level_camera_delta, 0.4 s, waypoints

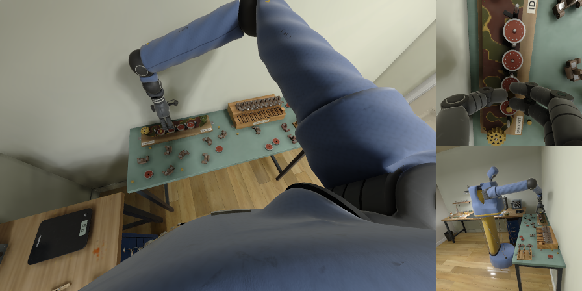R -286 650 561, 0 100 0, 28 0 -96, 2, tips 0 -15 158, 15 10 159, -15 10 159. Base. Head -16 57. Camera 1531, 0 84 54, 100 0 0

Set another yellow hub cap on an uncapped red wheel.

R500503499500500500498t500501500i500500499m500500500 B500500500
